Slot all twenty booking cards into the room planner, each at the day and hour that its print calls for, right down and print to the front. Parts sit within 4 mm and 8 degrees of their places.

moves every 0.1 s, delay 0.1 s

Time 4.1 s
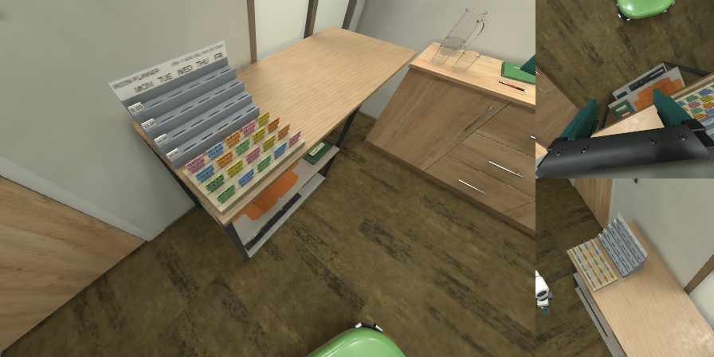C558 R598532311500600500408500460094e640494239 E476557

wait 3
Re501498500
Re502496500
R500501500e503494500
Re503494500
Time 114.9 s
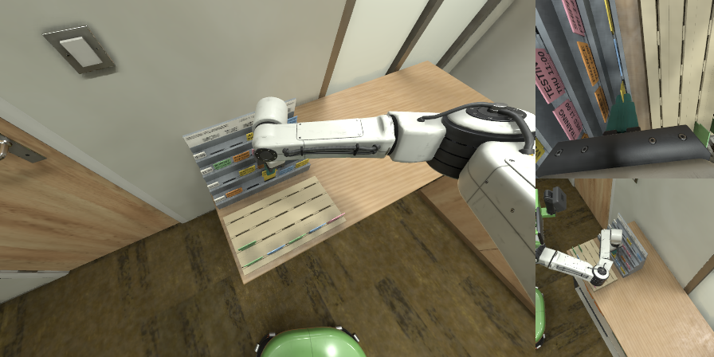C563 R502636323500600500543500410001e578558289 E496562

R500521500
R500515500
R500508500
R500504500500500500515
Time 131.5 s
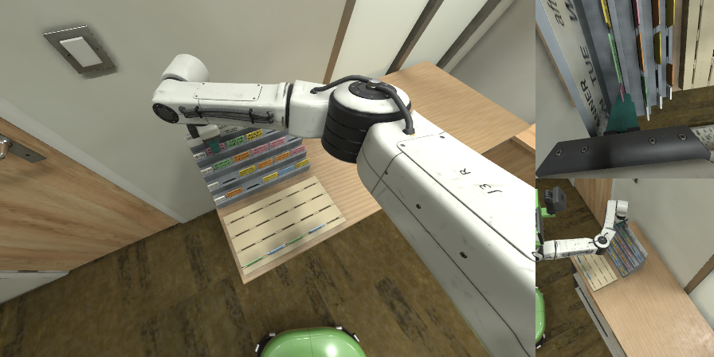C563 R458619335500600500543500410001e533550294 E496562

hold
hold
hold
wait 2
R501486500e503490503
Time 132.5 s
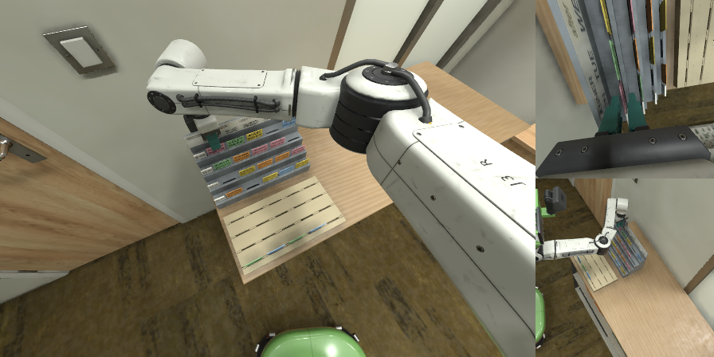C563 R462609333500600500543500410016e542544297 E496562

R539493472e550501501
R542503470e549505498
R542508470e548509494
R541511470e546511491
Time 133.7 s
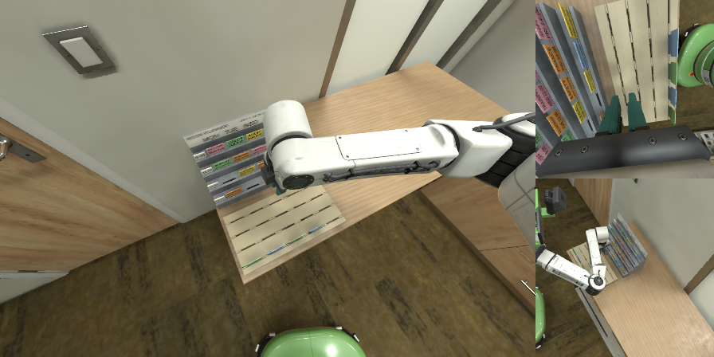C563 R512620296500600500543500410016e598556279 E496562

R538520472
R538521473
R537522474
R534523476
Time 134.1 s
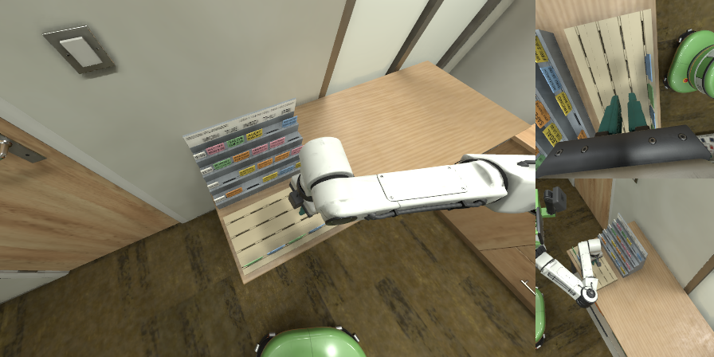C563 R528628285500600500543500410016e613559266 E496562

R529522479
R518518486
R508513494
R502507499
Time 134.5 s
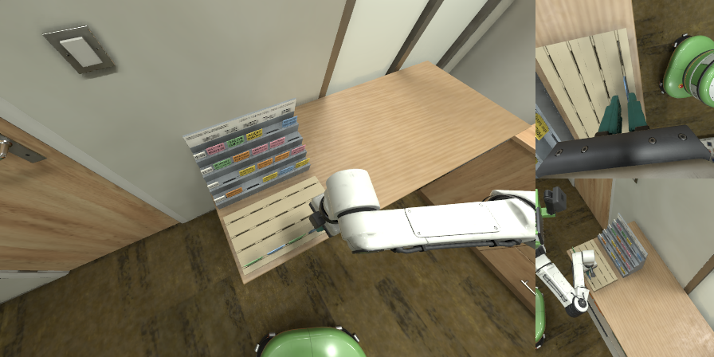C563 R537636277500600500543500410016e619561257 E496562

hold
hold
hold
R500508500
R500516500
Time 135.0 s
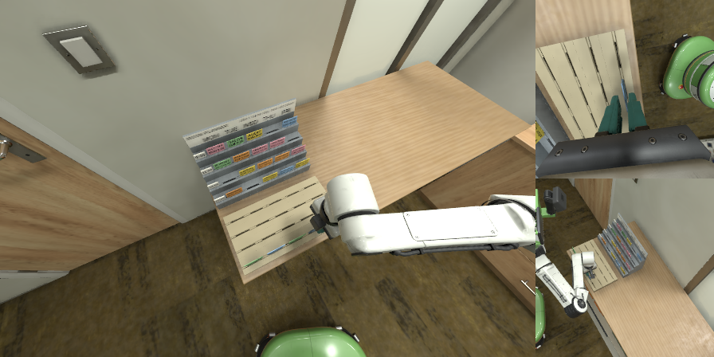C563 R538638277500600500543500410016e619562257 E496562

R500517500
R500512500
R500506500
hold
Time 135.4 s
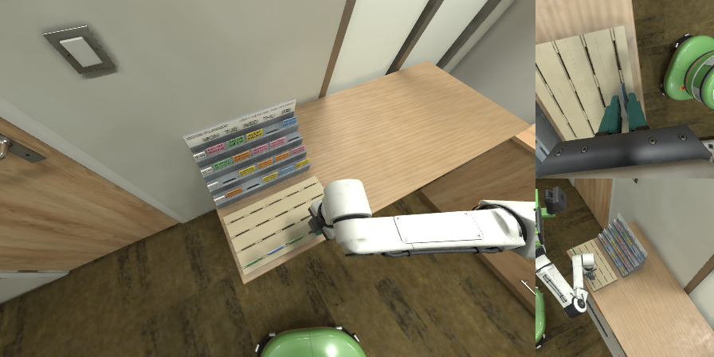C563 R538645277500600500543500410016e618565256 E496562

hold
R500499499500500500484
hold
R500500500
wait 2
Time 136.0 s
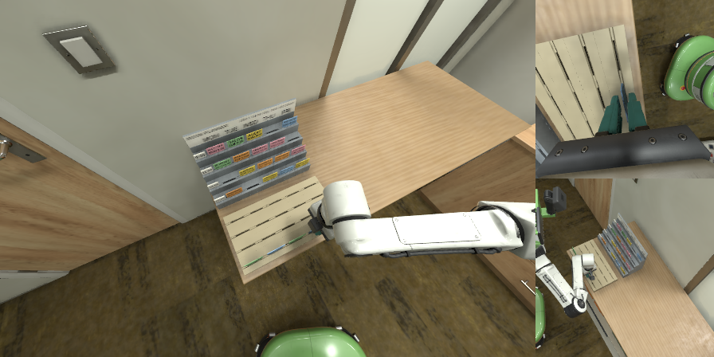C563 R538645277500600500543500410012e618565256 E496562

hold
hold
hold
R500484500
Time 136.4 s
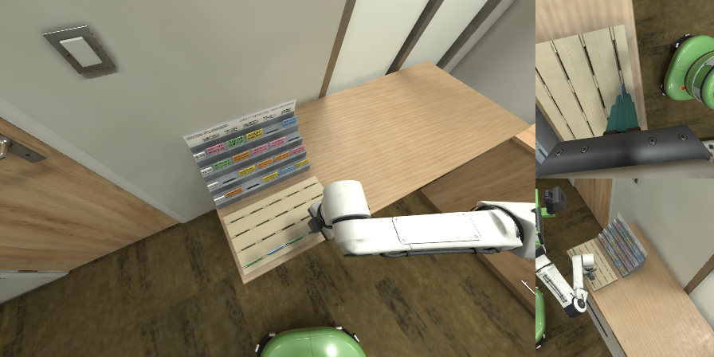C563 R538645277500600500543500410001e618565256 E496562

R499467500
R497455502
R492452505
R483454509
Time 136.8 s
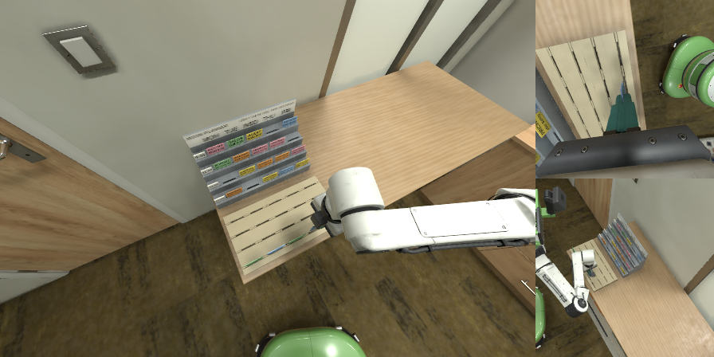C563 R537630278500600500543500410001e620559258 E496562

R475459513
R467468518
R462476521
R457484523
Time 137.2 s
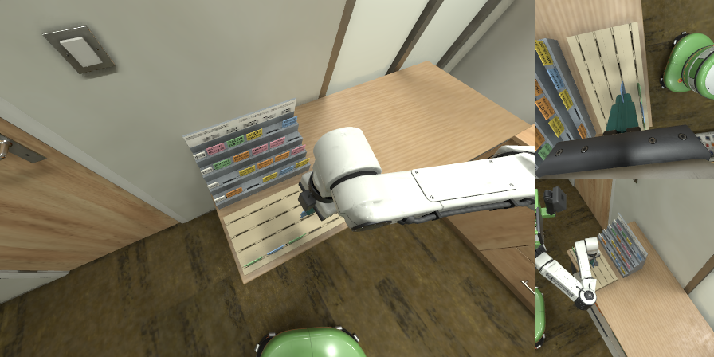C563 R523614285500600500543500410001e608551274 E496562

R455490525e457494533
R455497525
R455500525
R455504524
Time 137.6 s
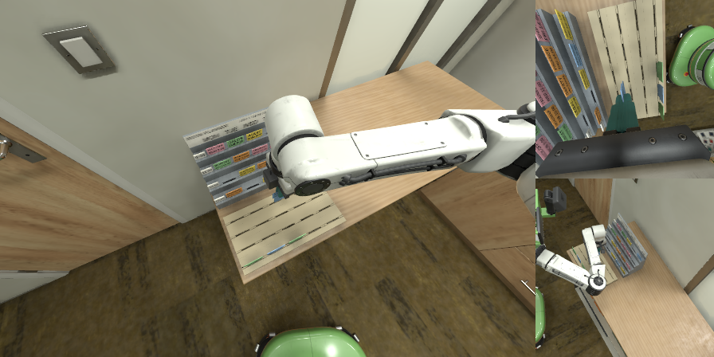C563 R507611295501600499543499410001e594550284 E496562

R455506525
R456509524
R456511524e455501512
R457514524
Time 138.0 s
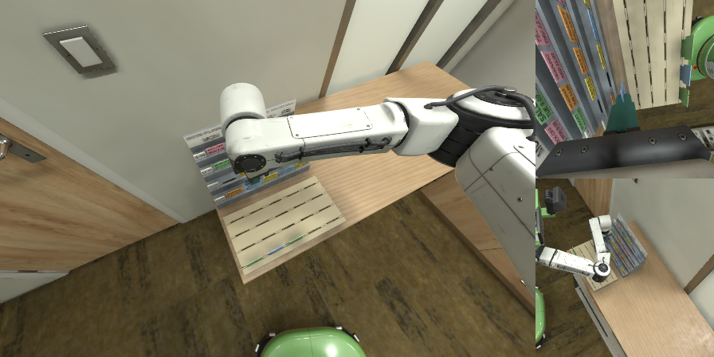C563 R485615307500600499543499410001e570551293 E496562

R458515524
R462515522
R468515519
R480513512
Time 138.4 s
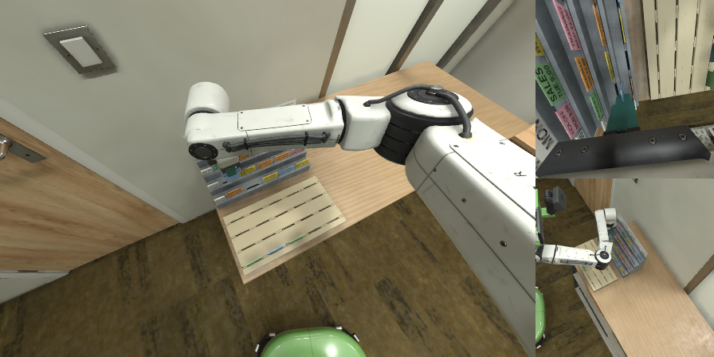C563 R469621316500600499543499410001e552553295 E496562

R492510506
R499505502
hold
R500500500
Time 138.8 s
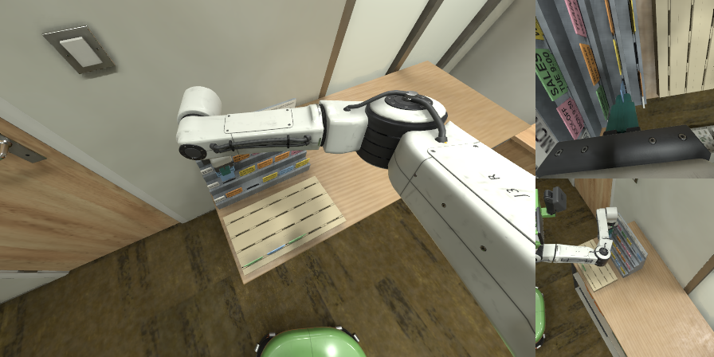C563 R467624317500600500543499410001e549555294 E496562

hold
R500501500
R500505500
R501512500
R501519500e498506498
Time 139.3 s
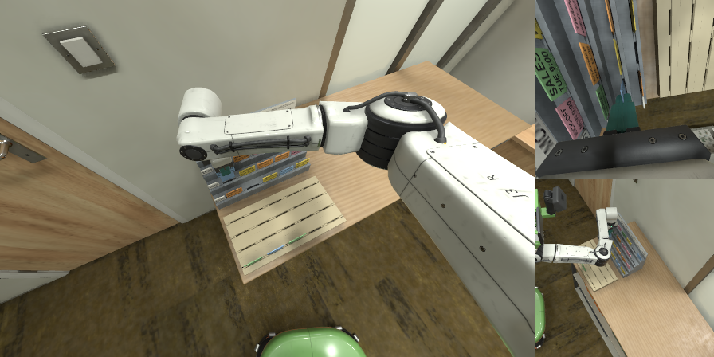C563 R467625317500600500543500410001e549555294 E496562

R500524500
R499521500
R500515500
R500508500
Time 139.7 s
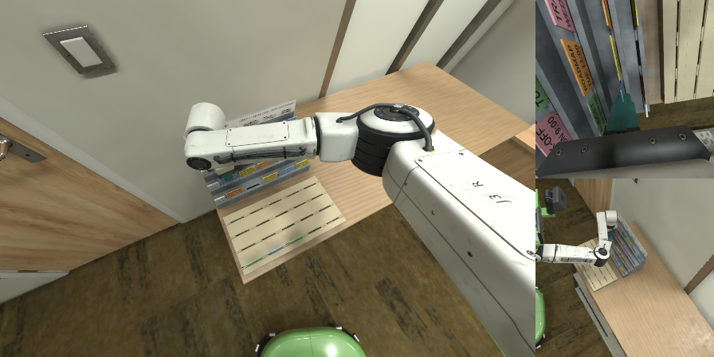C563 R467634317500600499543499410001e548559293 E496562

R501504500501500500515
hold
hold
hold
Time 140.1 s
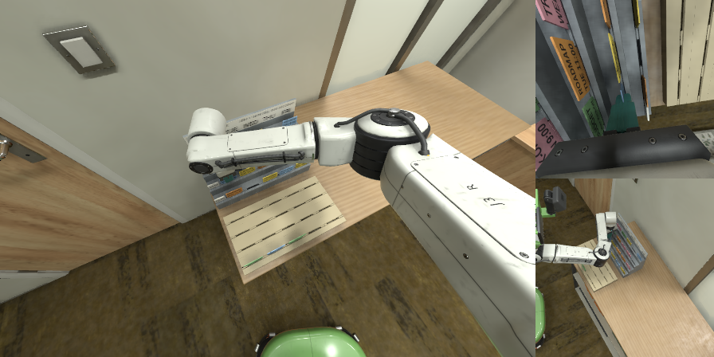C563 R467636317500600500543500410002e548560292 E496562

hold
hold
hold
hold
R500486500
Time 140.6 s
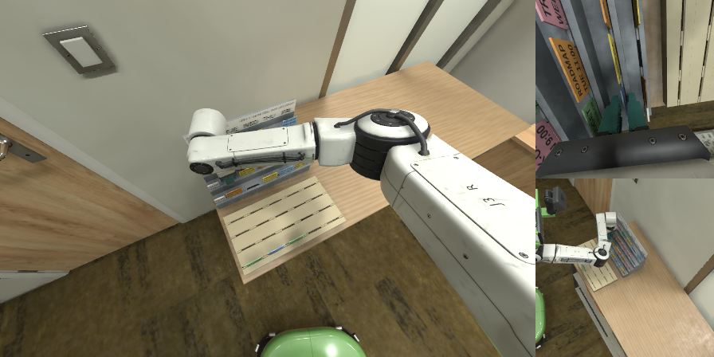C563 R467636317500600500543500410016e548560292 E496562

R501472498
R510464492
R520466483e527483505
R531476474
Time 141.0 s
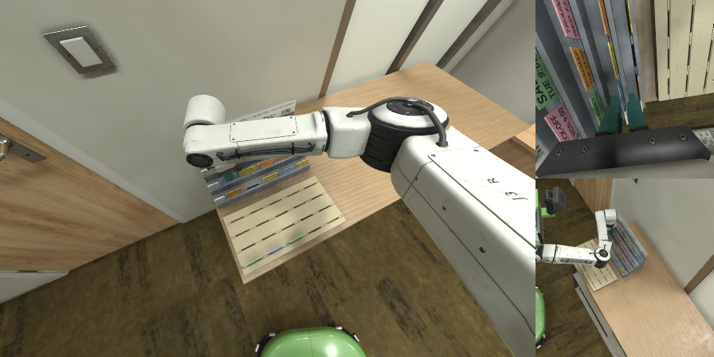C563 R470625315500600501543501410016e551557294 E496562

R538488467499500500500
R542499464
R542505464
R541510463
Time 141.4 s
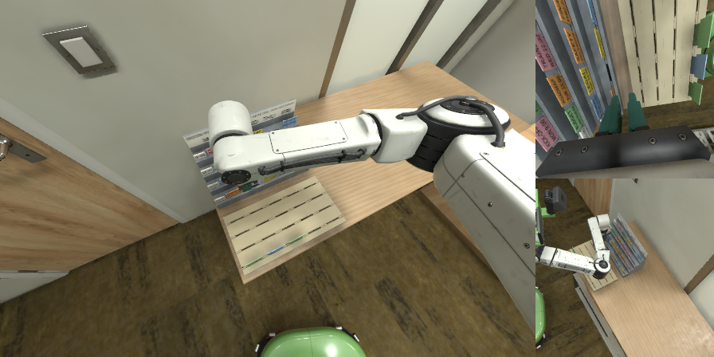C563 R488621300500600501543501410016e573556291 E496562

R541512464e541508484
R541514465e540507482
R540516465e539509479
R539517465e538510476
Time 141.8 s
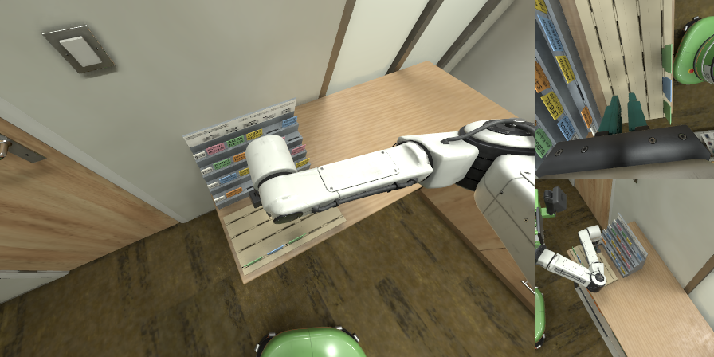C563 R503626286500600500543501410016e586559285 E496562

R538518466e536509474
R535518470e533507474
R530518475e527506477
R519515483
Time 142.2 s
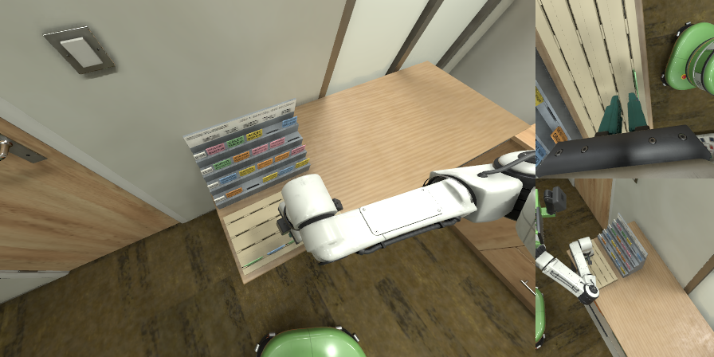C563 R519635272500600500543500410016e604564272 E496562

R509511492
hold
R501502499
hold
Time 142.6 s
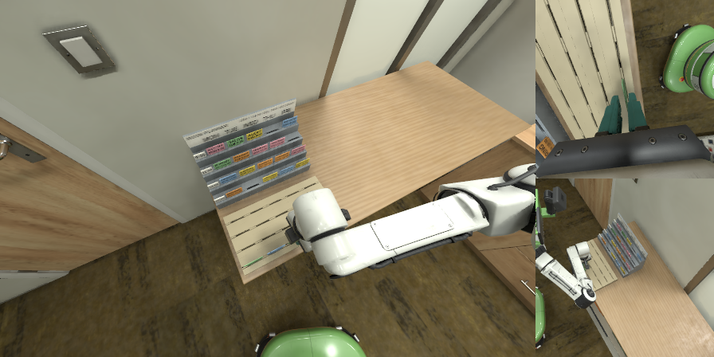C563 R522638269500600500543500410016e606565269 E496562

R500500500
R500501500
R500508500
R500516500
R500516501
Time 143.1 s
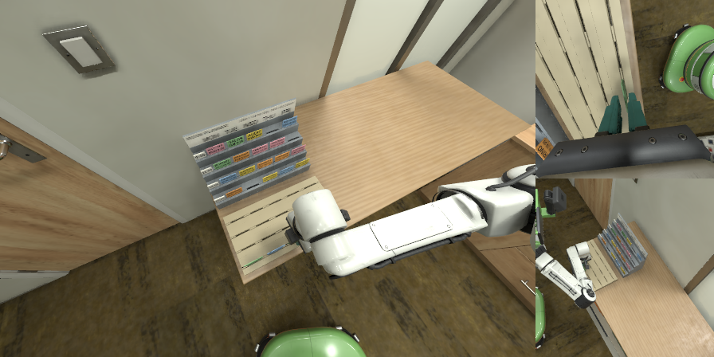C563 R522639269500600500543500410016e606565269 E496562

R500511500
R500506500
hold
hold
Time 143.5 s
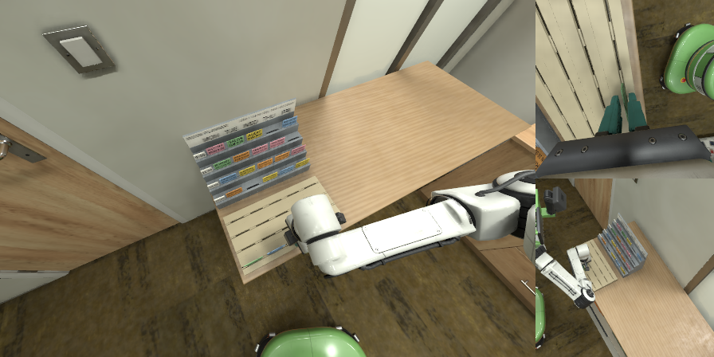C563 R522645270500600500543500410016e605568268 E496562

R500499500500500500484
hold
hold
hold
hold
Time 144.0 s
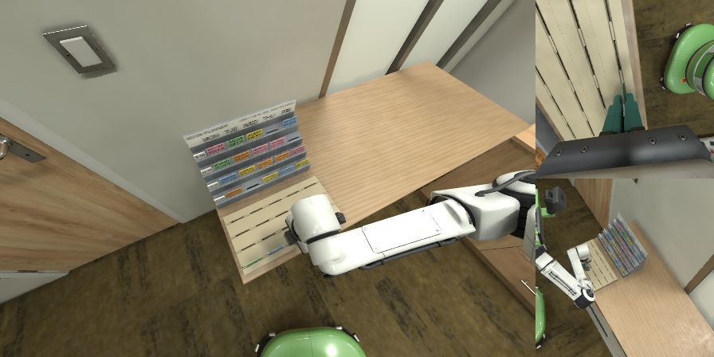C563 R522645270500600500543500410001e605568268 E496562

hold
hold
R500500500
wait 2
R500484500
R499467501
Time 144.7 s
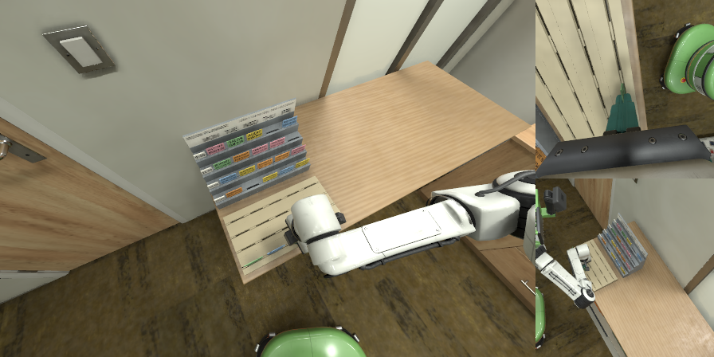C563 R522645270500600500543500410001e605568268 E496562

R497457504
R493456509
R486461517
R480469525
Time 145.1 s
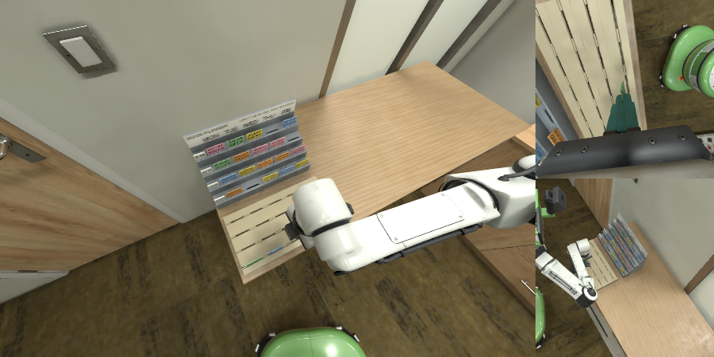C563 R520629271500600500543500410001e606560272 E496562

R475479532
R472488536
R471496538
R470502538
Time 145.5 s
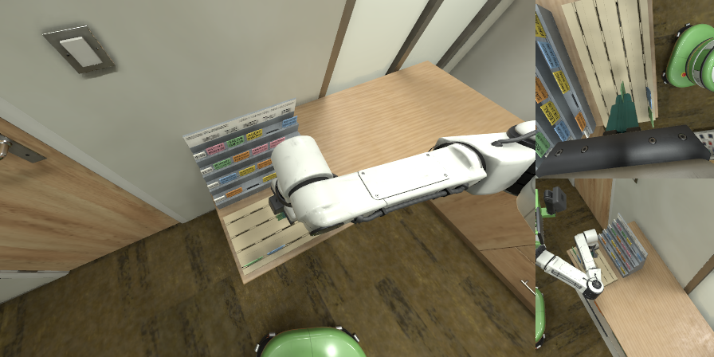C563 R510619284500600500543500410001e596554281 E496562

R470507537e469499515
R471510537e469500513
R472514537e469502511
R473517535
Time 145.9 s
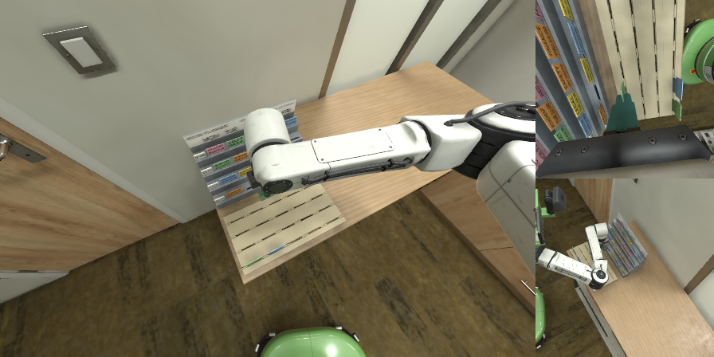C563 R497622302500600499543499410001e579555289 E496562

R476520531
R480520526
R488517516
R495512507
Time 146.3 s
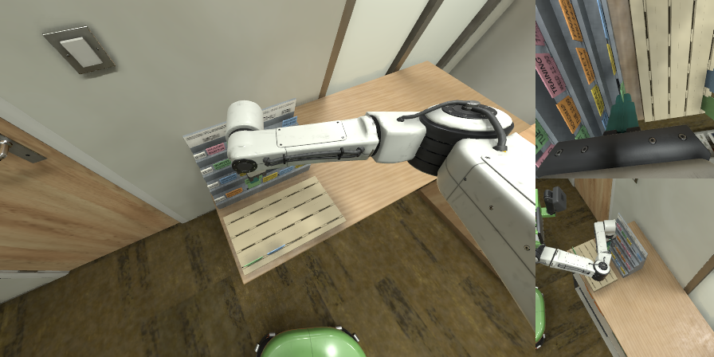C563 R488630314500600499543499410001e569557291 E496562

hold
R501502500
hold
hold
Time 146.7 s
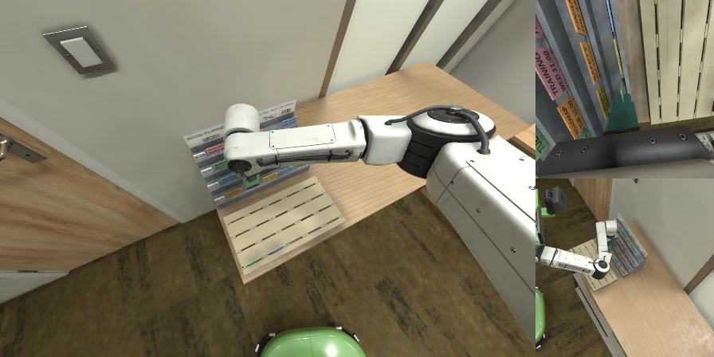C563 R487633316500600500543500410001e568559291 E496562

R500505500
R500512500
R500520499
R500524499e497510497
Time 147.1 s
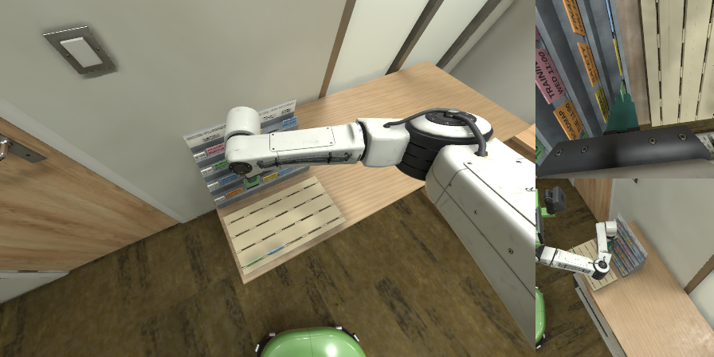C563 R487636316500600500543500410001e567561290 E496562

R500523500
R500515500
R500508500
R500504500500500500515
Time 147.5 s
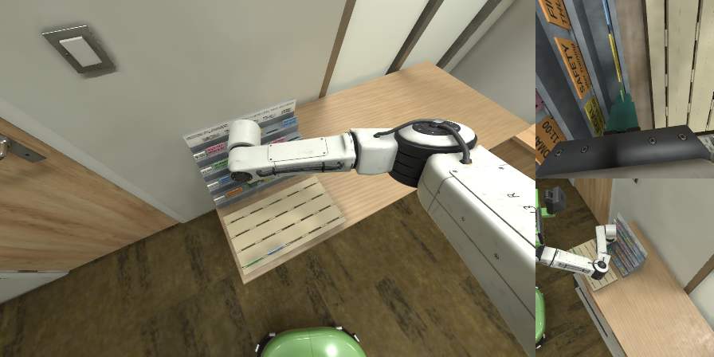C563 R487644316500600500543500410001e566564290 E496562

R500501500
hold
hold
hold
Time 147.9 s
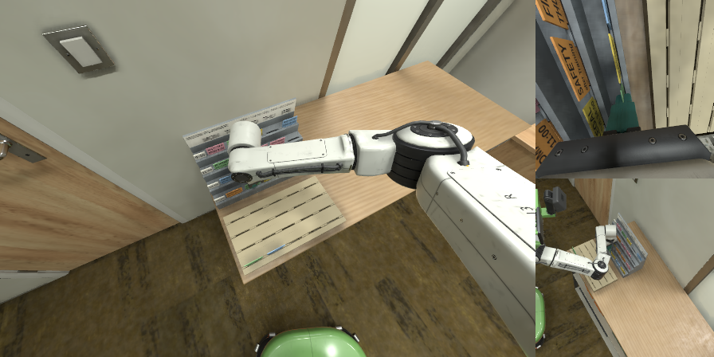C563 R487645316500600500543499410010e565564289 E496562

hold
hold
hold
R500486500
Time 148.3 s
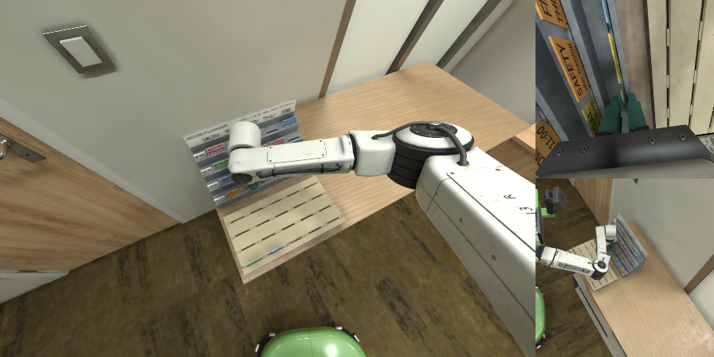C563 R487645316500600500543500410016e565564289 E496562

R501472498
R505464488
R509464475e520485501
R513470463e524488498
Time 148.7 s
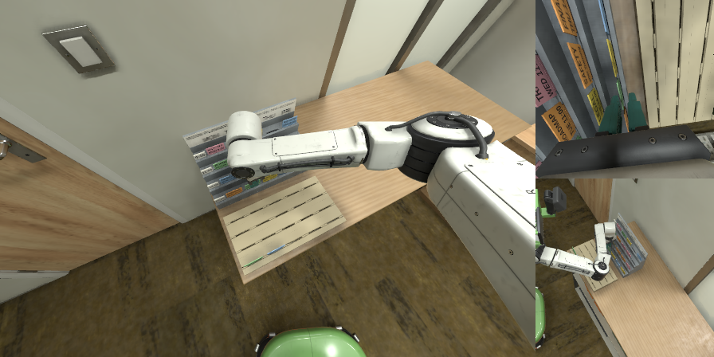C563 R488632310500600500543500410016e571559290 E496562

R516479456500500500500e525494495
R518487451e524500493
R518492450e522503492
R519498449e519507490
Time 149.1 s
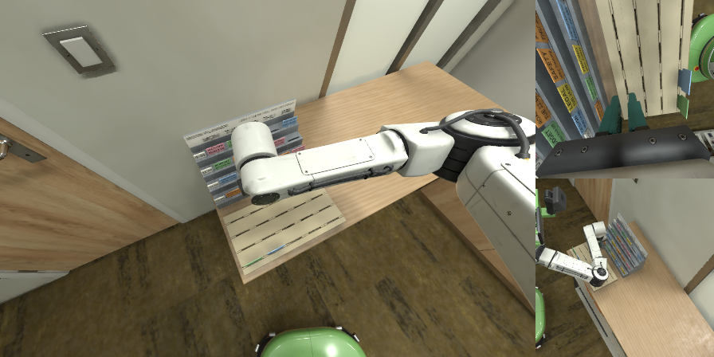C563 R494625293500600500543501410016e579557289 E496562

R519502449e517510489
R518508450e514514488
R516515452e511518487
R514522460e508519487
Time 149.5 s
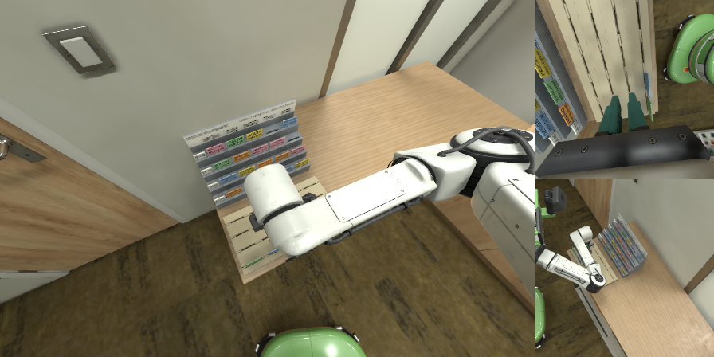C563 R503628270500600500543500410016e587564282 E496562

R511526471
R506523484
R502516494
R500508499
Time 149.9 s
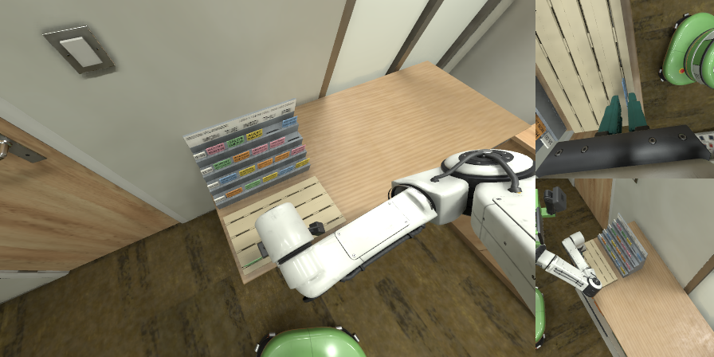C563 R505637262500600500543500410016e589570278 E496562

hold
hold
hold
R500508500
R500516500
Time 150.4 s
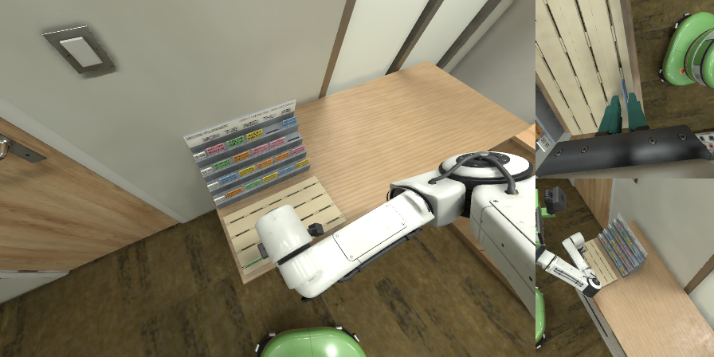C563 R505638262500600500543500410016e589570278 E496562

R500517500
R500512500
hold
hold
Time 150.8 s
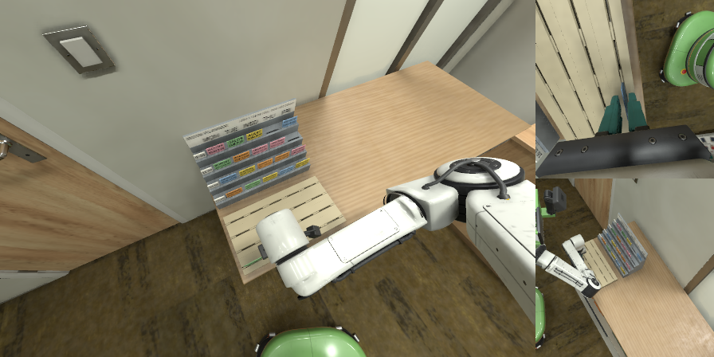C563 R505644262500600500543500410016e589573277 E496562

R500500500
R500500500500500500484
hold
hold
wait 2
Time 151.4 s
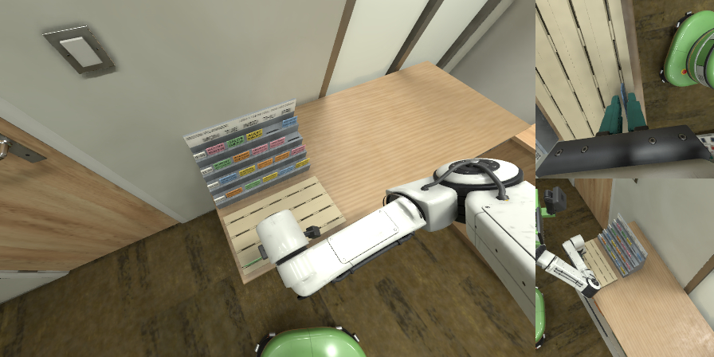C563 R505645262500600500543500410005e589573277 E496562

hold
hold
hold
R500484500
R500467501
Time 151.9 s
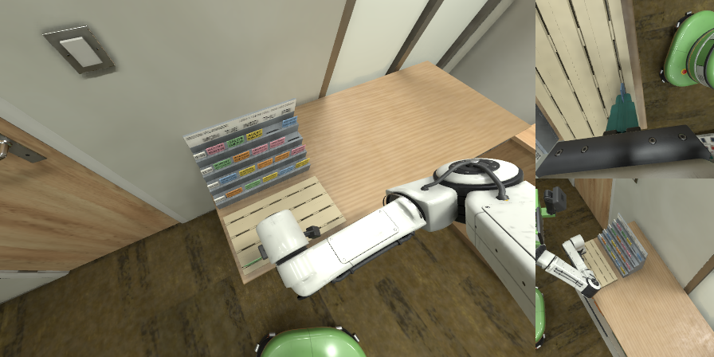C563 R505644262500600500543500410001e589572277 E496562

R500456505
R500452510
R500453519
R500456527
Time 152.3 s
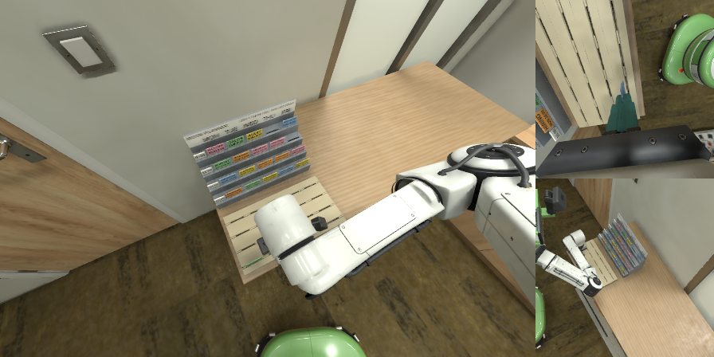C563 R505628264500600500543500410001e590565281 E496562

R499462536
R499468542
R499475547
R499480550e501478506
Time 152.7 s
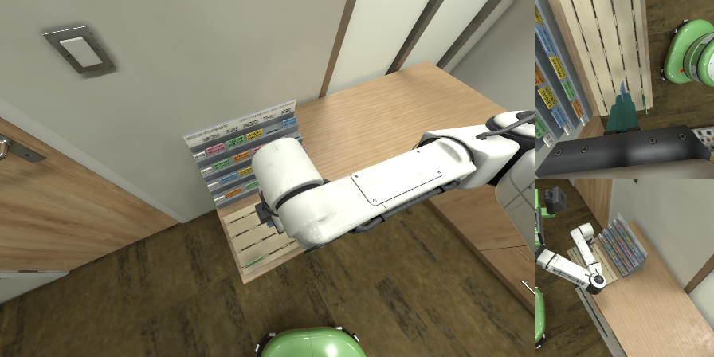C563 R505610281500600500543500410001e591551285 E496562

R499484551e498481506
R499488552e495484506
R499491553e493488506
R499493553e489490507
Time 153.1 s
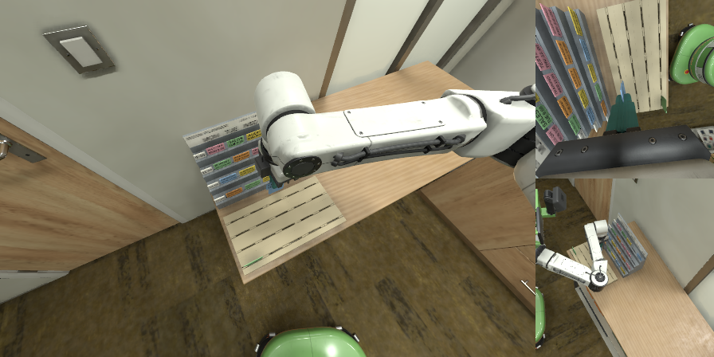C563 R505605300500600500543500410001e590545287 E496562

R499495553e487493507
R498498553e483494508
R499500554e481496508
R499501554e479496508
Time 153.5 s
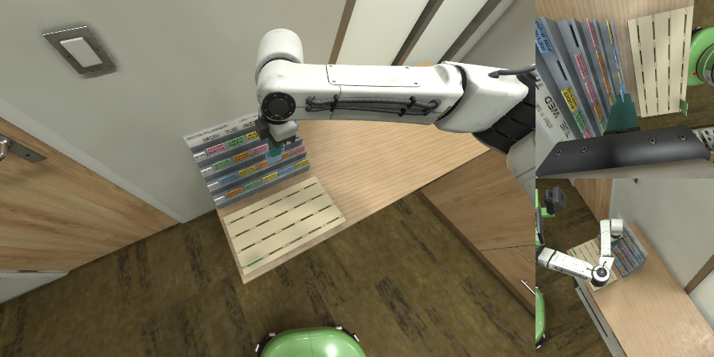C563 R505603326500600499543499410001e582541291 E496562

R499503553e476497508
R499504552e471498509
R499506547e470500508
R499507540e473501505
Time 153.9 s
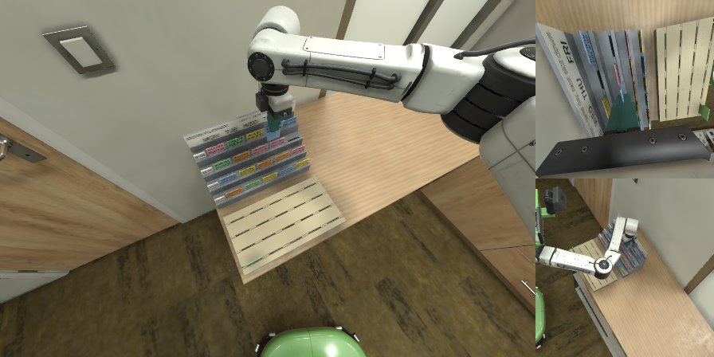C563 R505604345500600499543499410001e574540294 E496562

R499508525
R500508512
hold
hold
